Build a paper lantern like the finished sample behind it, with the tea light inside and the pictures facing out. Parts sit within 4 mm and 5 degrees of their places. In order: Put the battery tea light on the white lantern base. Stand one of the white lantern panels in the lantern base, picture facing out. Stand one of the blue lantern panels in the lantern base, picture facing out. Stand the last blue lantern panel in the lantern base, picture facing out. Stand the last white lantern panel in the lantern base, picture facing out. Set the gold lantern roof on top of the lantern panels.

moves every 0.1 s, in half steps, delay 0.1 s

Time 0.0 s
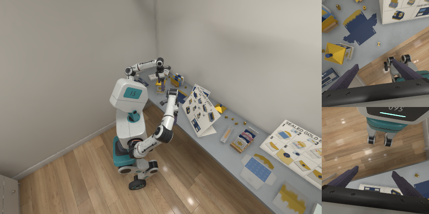C548 R519721420500600500476500597128e502667348 L497716518500600500524500403128e426673523

hold
R500496500 L500496500
R500488500e500488500 L500488500e500488500
R500478500e500476500 L500478500e500476500
R500468500e500464500 L500466500e500466500
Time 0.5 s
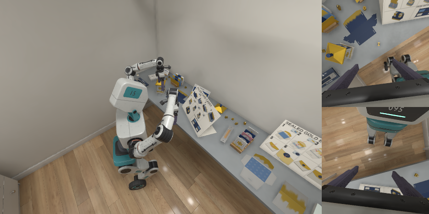C548 R519719420500600500476500597128e502666348 L497714518500600500524500403128e426672523

R500458500e500460500 L500458500e501460498
R500448500e499458502 L500448500e503454497
R500450500e499458502 L500450500e503456497
R500456500e499458502 L500456500e501458498
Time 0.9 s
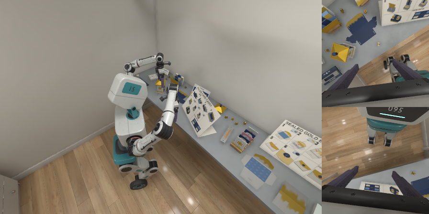C548 R519709420500600500476500597128e502658348 L497704518500600500524500403128e426663522

R500460500e500460500 L500460500e500460500
R500462500e501460498 L500464500e499460502
R500462500e501460498 L500462500e499460502
R500460500e500458500 L500458500e500460500
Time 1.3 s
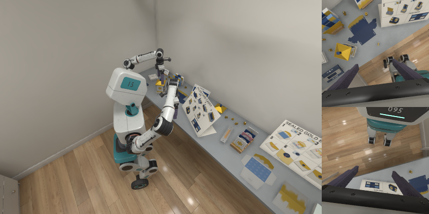C548 R519701420500600500476500597128e502649348 L497695518500600500524500403128e426654522

R500460500e500460500 L500460500e500460500
R500460500e500460500 L500462500e500460500
R500460500e500460500 L500460500e500460500
R500460500e500460500 L500458500e500460500
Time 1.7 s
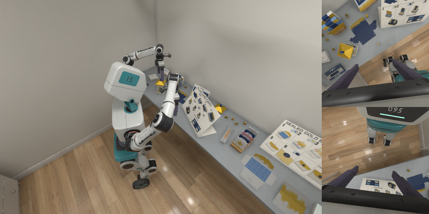C548 R519692420500600500476500597128e502640348 L497686518500600500524500403128e426645522

R500460500e500460500 L500460500e500460500
R500460500e500460500 L500462500e500460500
R500460500e500460500 L500462500e500460500
R500462500e500460500 L500462500e499460502
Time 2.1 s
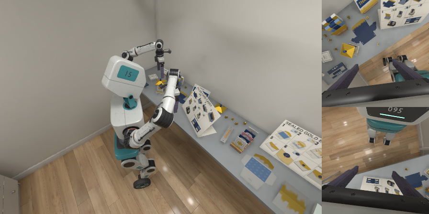C548 R519683420500600500476500597128e502631348 L497677518500600500524500403128e426636522

R500462500e500460500 L500460500e499460502
R500466500e501460498 L500466500e499462502
R500474500e503464497 L500476500e496466505
R500486500e503478497 L500486500e497480503
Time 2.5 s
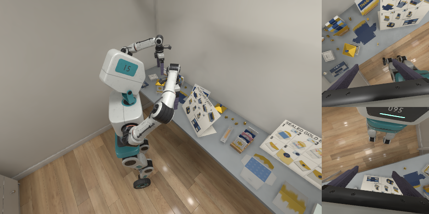C548 R519675420500600500476500597128e502622348 L497669518500600500524500403128e426628522

hold
hold
hold
R500498500
hold
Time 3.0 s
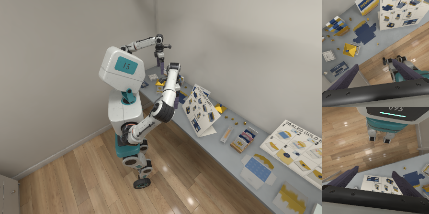C548 R519674420500600500476500597128e502619347 L497668518500600500524500403128e426625523

L500500500 E492500
E468500
E436499
E405499
E386498
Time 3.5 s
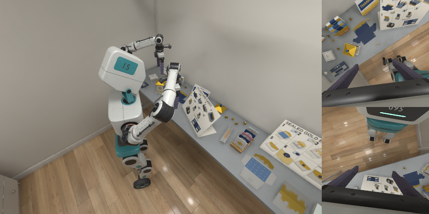C548 R519674420500600500476500597128e502619347 L497668518500600500524500403128e426625523

E386499
E404499
E436499
hold
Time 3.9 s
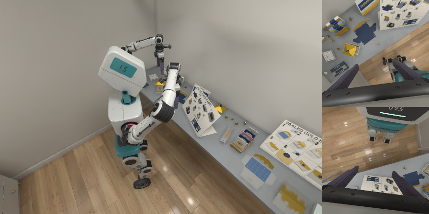C548 R519674420500600500476500597128e502619347 L497668518500600500524500403128e426625523

hold
hold
hold
hold
